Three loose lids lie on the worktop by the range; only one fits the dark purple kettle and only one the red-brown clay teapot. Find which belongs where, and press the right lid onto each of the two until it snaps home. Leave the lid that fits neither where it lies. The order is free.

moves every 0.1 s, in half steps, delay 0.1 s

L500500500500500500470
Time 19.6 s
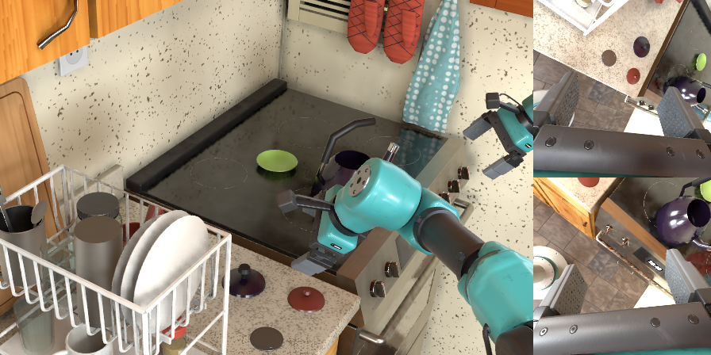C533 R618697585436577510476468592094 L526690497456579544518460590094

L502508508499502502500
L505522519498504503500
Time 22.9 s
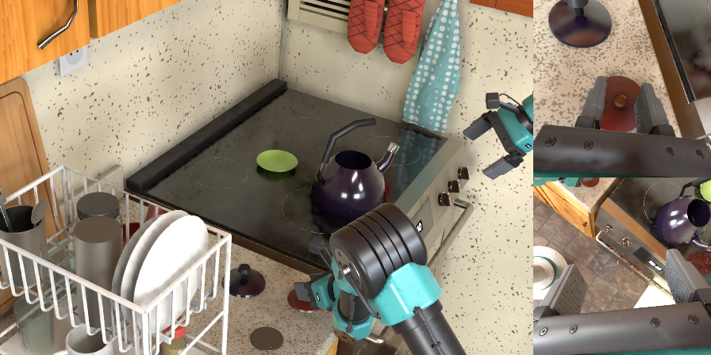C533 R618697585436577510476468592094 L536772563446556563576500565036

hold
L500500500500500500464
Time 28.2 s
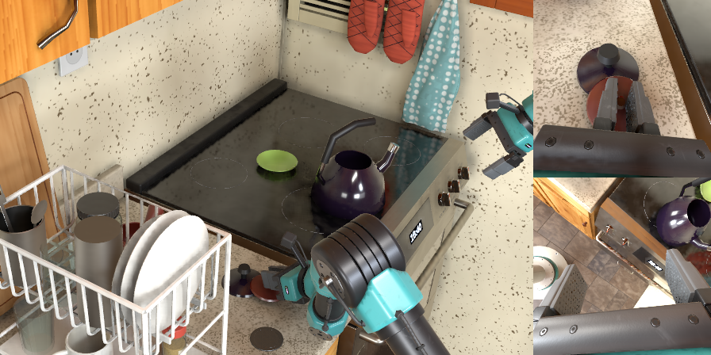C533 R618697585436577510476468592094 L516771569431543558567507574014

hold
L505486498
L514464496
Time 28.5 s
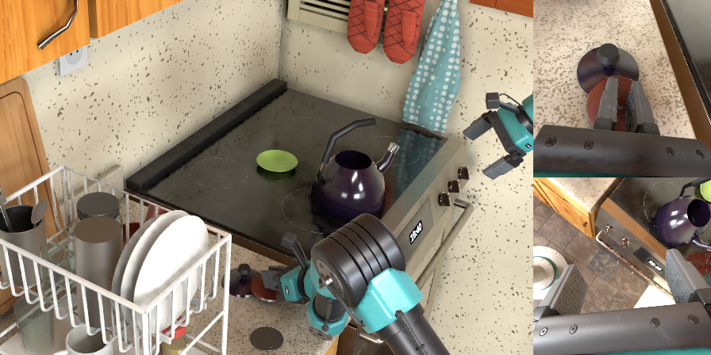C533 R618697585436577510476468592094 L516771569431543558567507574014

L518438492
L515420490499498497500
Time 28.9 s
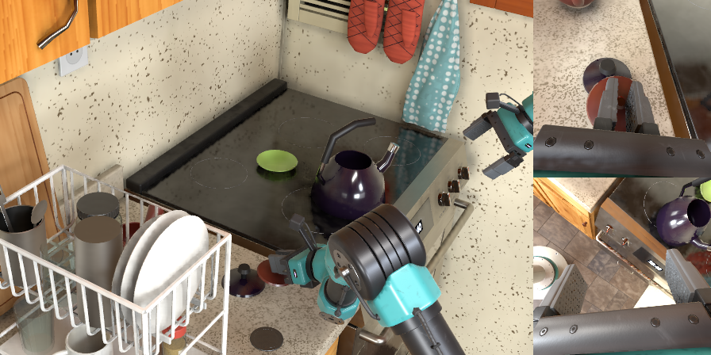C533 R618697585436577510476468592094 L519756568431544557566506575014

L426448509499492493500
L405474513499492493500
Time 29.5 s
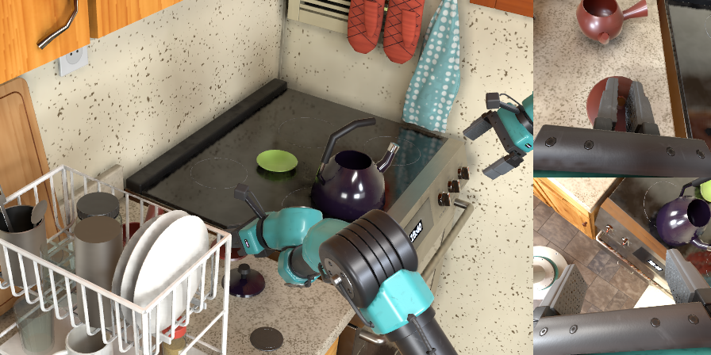C533 R618697585436577510476468592094 L490746572430552549559503581014

L396500522499492493500
L399502526498492495500
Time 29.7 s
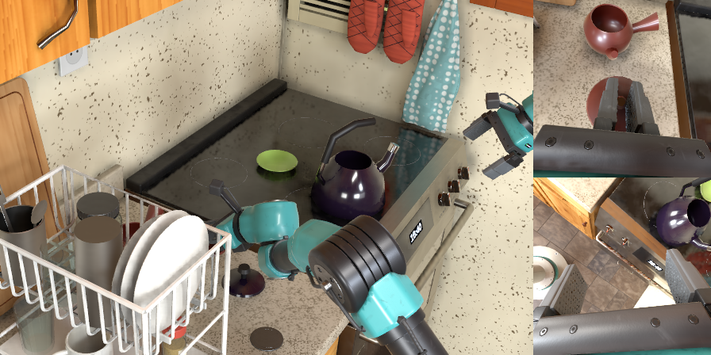C533 R618697585436577510476468592094 L478746574430554547556501583014

L404506533499496497500
L407508535
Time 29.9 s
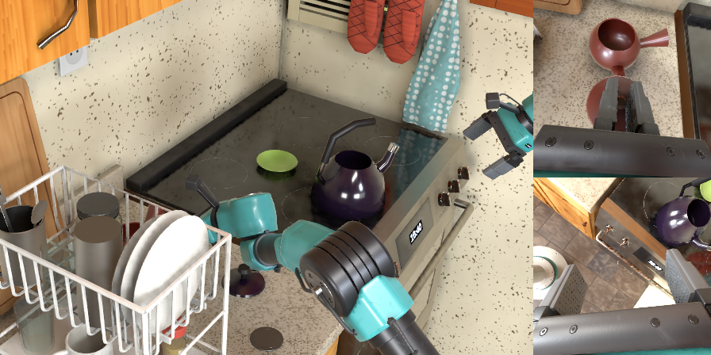C533 R618697585436577510476468592094 L470746576430556545555500584014

L421508534
L441508531
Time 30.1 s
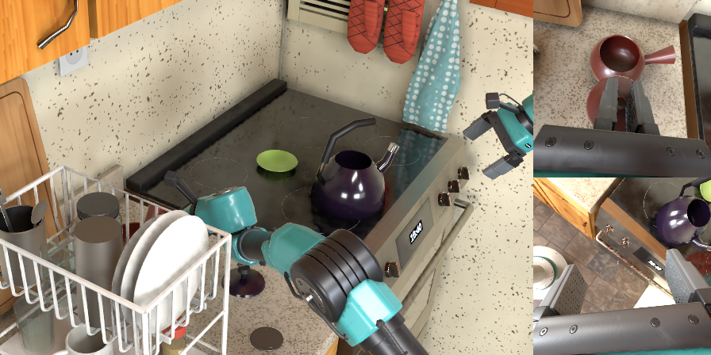C533 R618697585436577510476468592094 L458748581431556545554500584014

L458508527
L471506518
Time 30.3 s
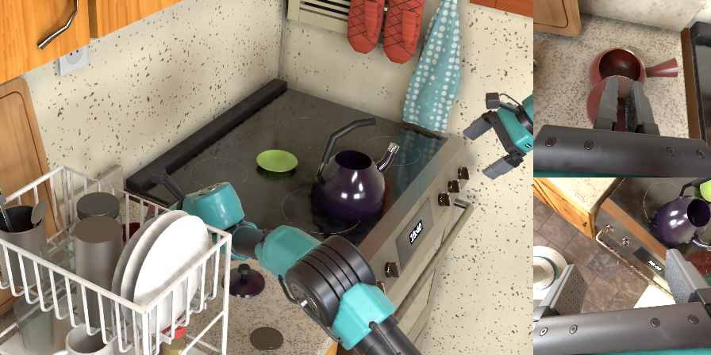C533 R618697585436577510476468592094 L452748584431556545554500584014

L485504510
hold
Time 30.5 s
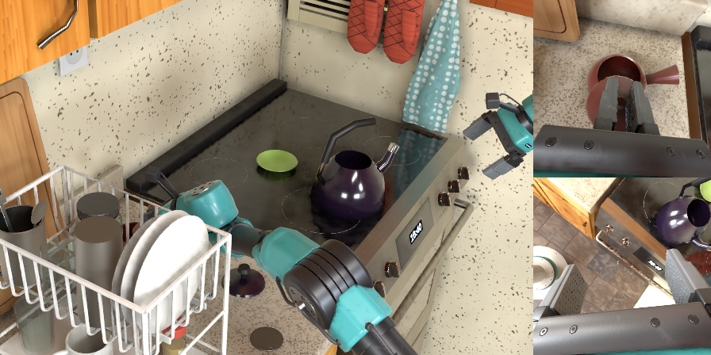C533 R618697585436577510476468592094 L449749585430556545554500584014

hold
hold
L489504508
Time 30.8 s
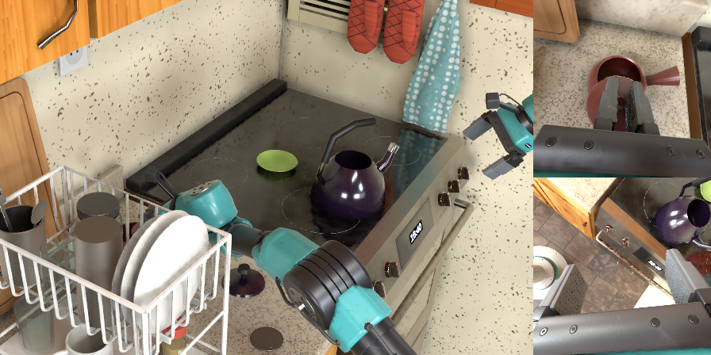C533 R618697585436577510476468592094 L449749586430556545554500584014

L476506514
L467510523
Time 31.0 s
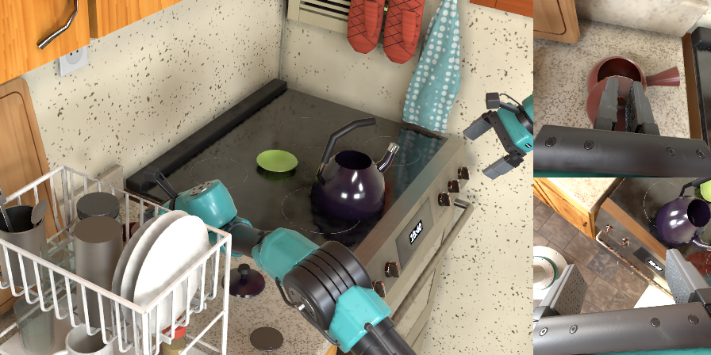C533 R618697585436577510476468592094 L448749586430556545554500584014

L463510525
L468514524
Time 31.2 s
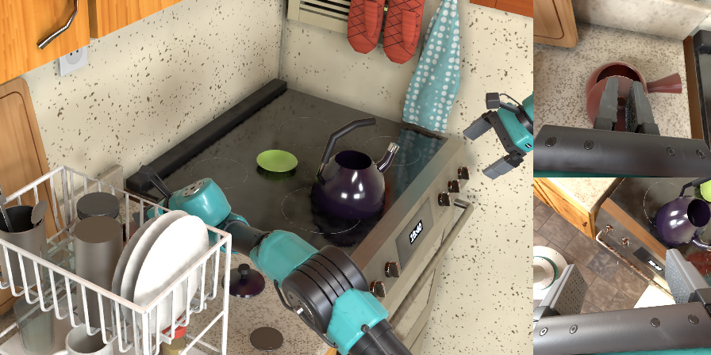C533 R618697585436577510476468592094 L445750588430556545554500584014

L474512518
L483516514
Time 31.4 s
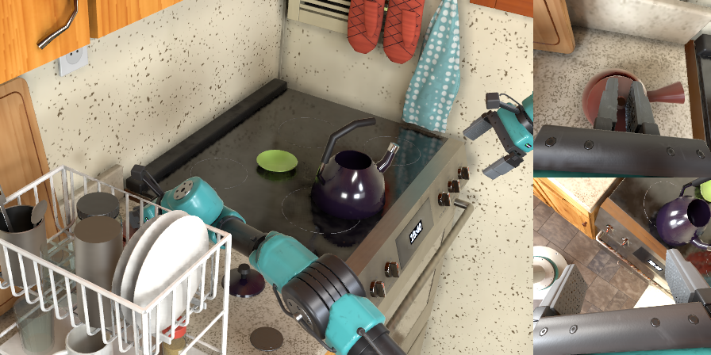C533 R618697585436577510476468592094 L441752591430556545554500584014

L493518508
L496512503
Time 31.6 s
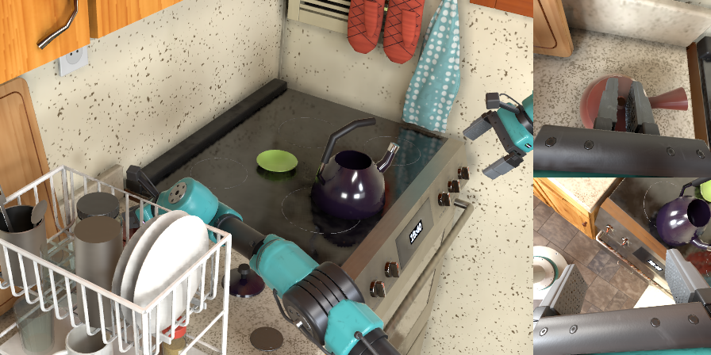C533 R618697585436577510476468592094 L439753592430556545554500584014

L498506499
L500504500
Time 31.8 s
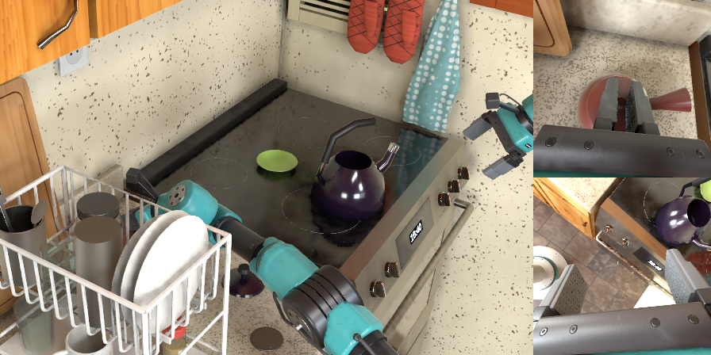C533 R618697585436577510476468592094 L438755592430556545554500584014

L500506500
hold
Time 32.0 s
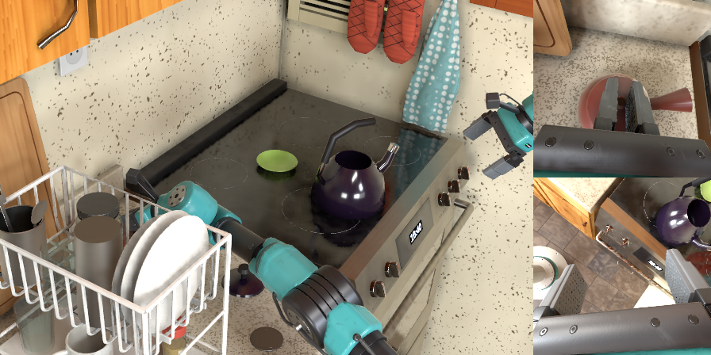C533 R618697585436577510476468592094 L438755592430556545554500584014

hold
L500508500
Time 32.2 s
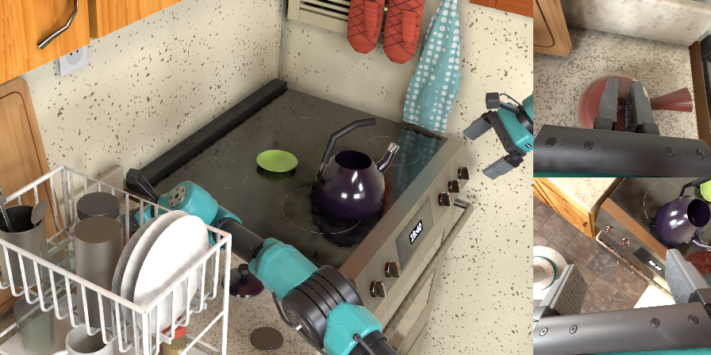C533 R618697585436577510476468592094 L439755592430556545554500584014

L500510500
L500514500
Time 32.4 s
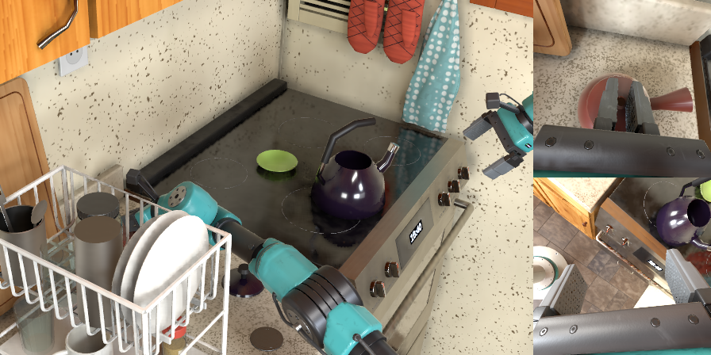C533 R618697585436577510476468592094 L439755592430556545554500584014

L500516500
hold
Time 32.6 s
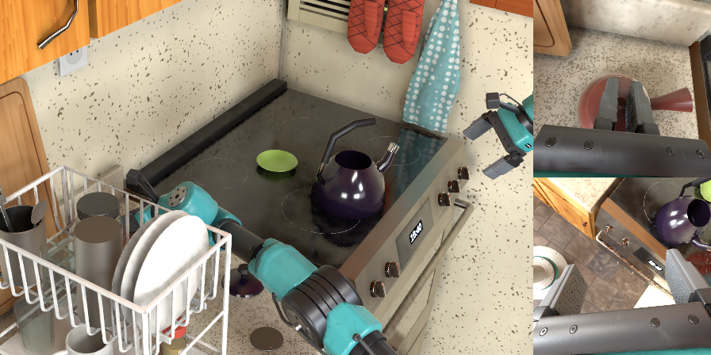C533 R618697585436577510476468592094 L439755592430555545554500584014

hold
L500510500
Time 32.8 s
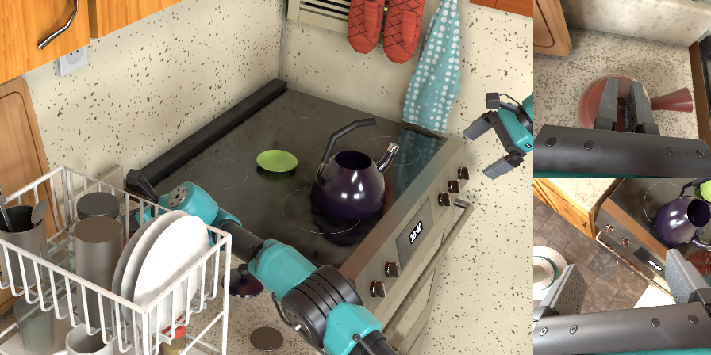C533 R618697585436577510476468592094 L439755592430555545554500584014

L500506500499500497520
L500504500
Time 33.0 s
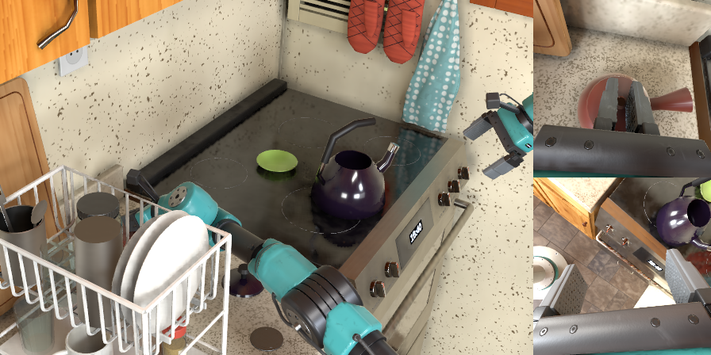C533 R618697585436577510476468592094 L439755592430555545554500584014

hold
hold
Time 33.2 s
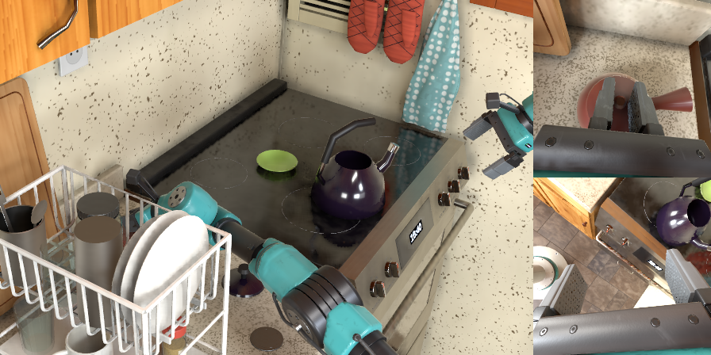C533 R618697585436577510476468592094 L439756592430556545554500584025

hold
hold
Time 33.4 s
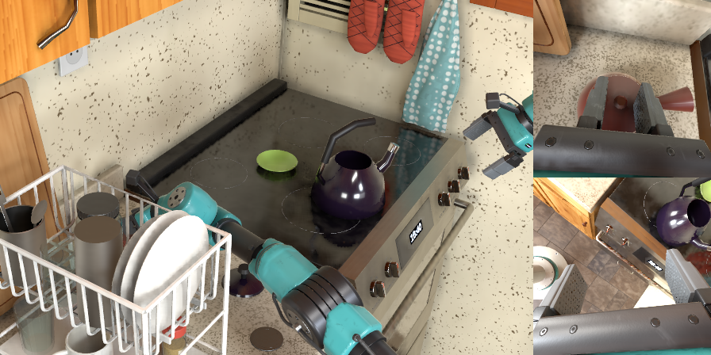C533 R618697585436577510476468592094 L439756592430556545554500584034

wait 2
L510486494498500499530
L523472488497502498500
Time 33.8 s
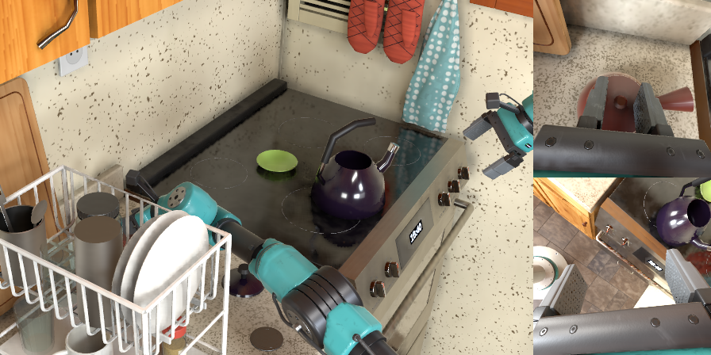C533 R618697585436577510476468592094 L439756592430556545554500584034

L540466481496502500500
L555474476496502500500
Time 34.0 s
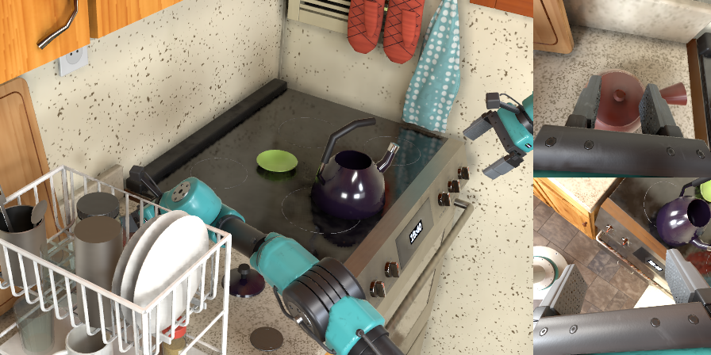C533 R618697585436577510476468592094 L442752591431557544555501584052

L568478472496502503500
L587492468494502506500
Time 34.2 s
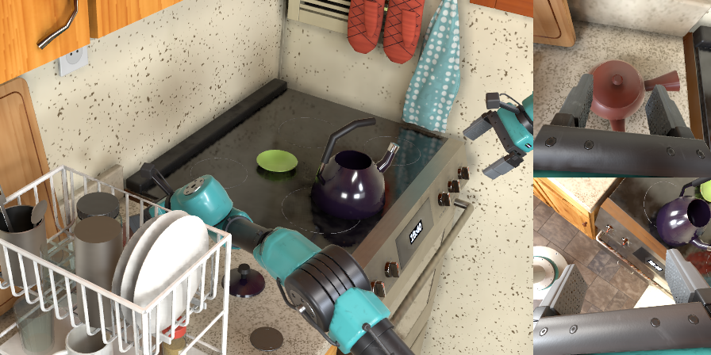C533 R618697585436577510476468592094 L448749588431557544555503583064

L598506468497502510500
L600514469503504511500
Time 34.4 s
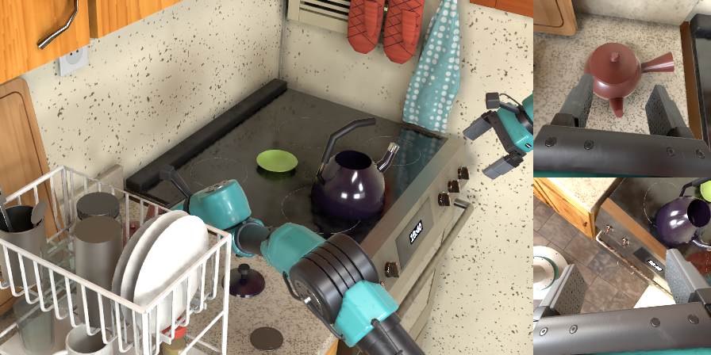C533 R618697585436577510476468592094 L459749585429556543556506583064

L599522471506506510500
L601524472509508512500
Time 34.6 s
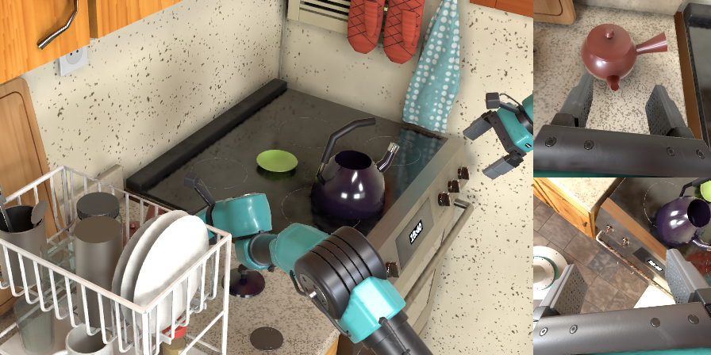C533 R618697585436577510476468592094 L470750581427552545557507582064

L597524474512510511500
L594524475514510508500
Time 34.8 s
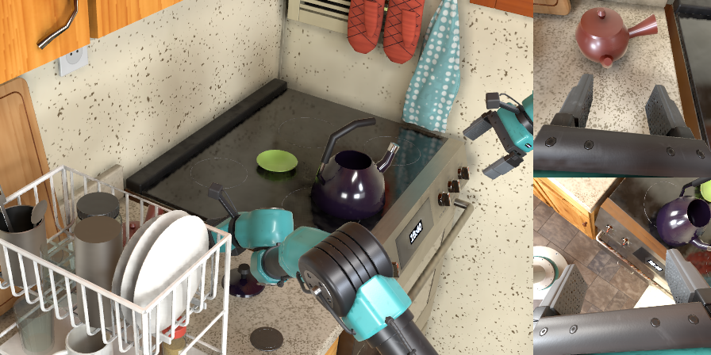C533 R618697585436577510476468592094 L481753578427546550559507581064

L588522478515512506500
L577520481512512502500
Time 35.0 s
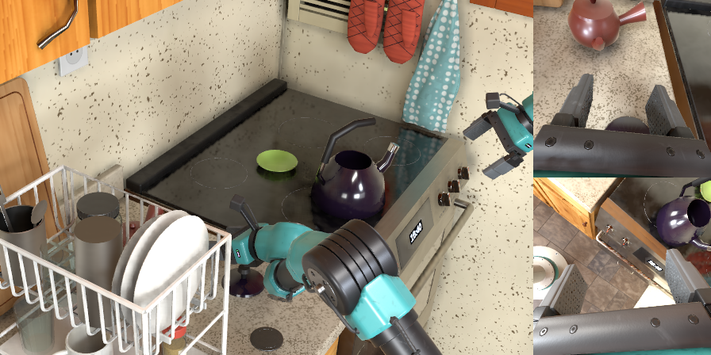C533 R618697585436577510476468592094 L491755576427541555562504579064

L559514485509508500500
L542510491504506500500
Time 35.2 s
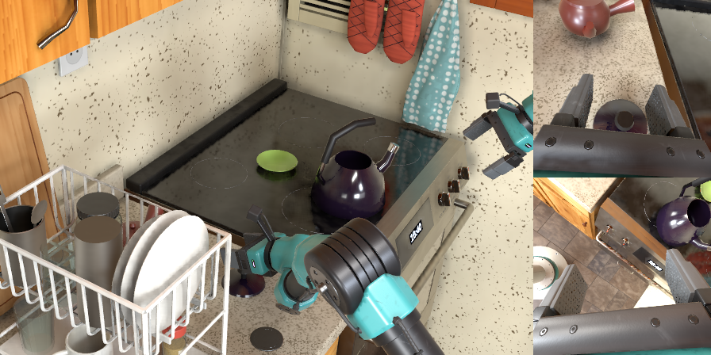C533 R618697585436577510476468592094 L499757573429538560565501576064

L525508496
L510504499
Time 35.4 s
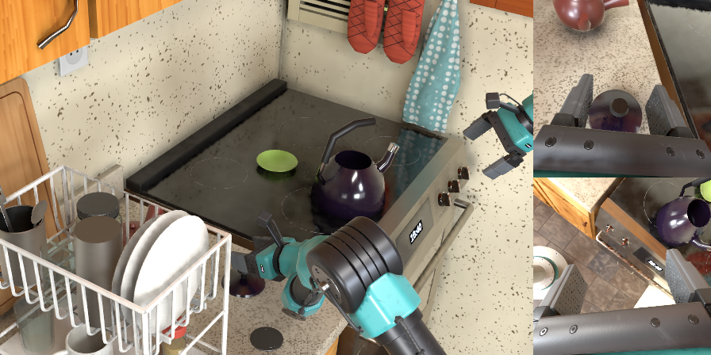C533 R618697585436577510476468592094 L503758573431537561566500575064

hold
hold
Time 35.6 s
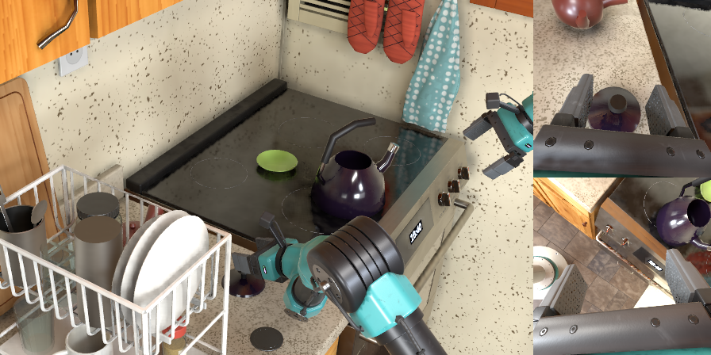C533 R618697585436577510476468592094 L504758573431537561566500575064

L496516503500500500484
L494534506
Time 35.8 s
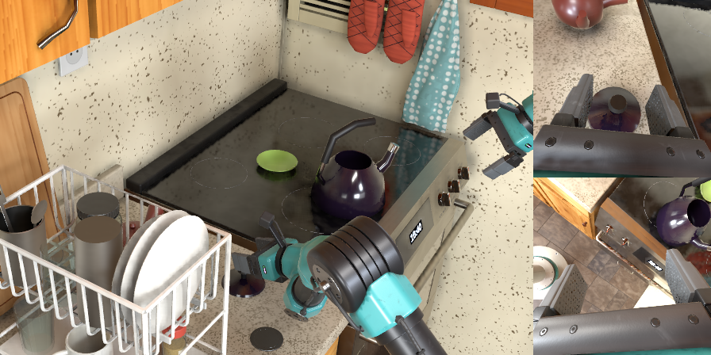C533 R618697585436577510476468592094 L504758573431537561566500575064

L492546509
L492548509
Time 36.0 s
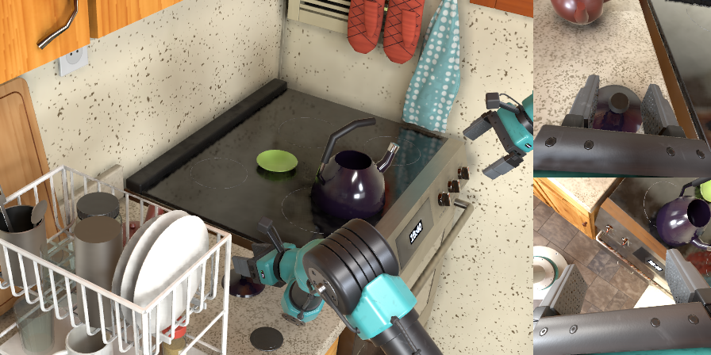C533 R618697585436577510476468592094 L503763573431537561566500575048

L491542509
L493530505
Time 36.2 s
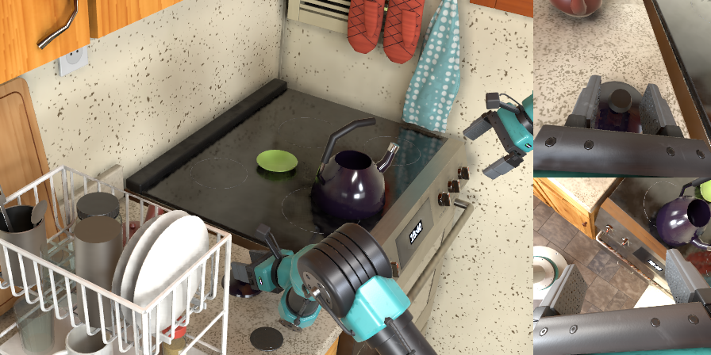C533 R618697585436577510476468592094 L502768574431538561566500575048

hold
L500504500
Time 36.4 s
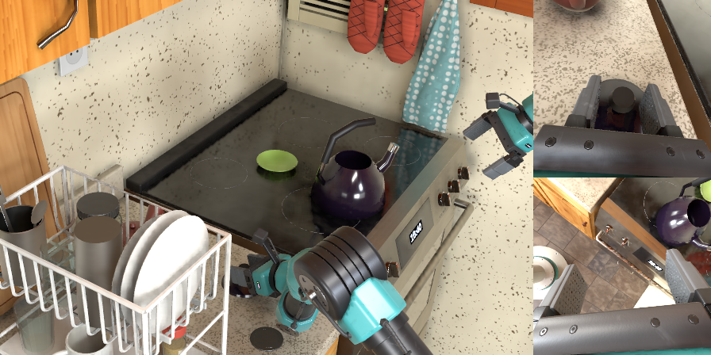C533 R618697585436577510476468592094 L501771575431538561566500575048

hold
L502500501500500500460
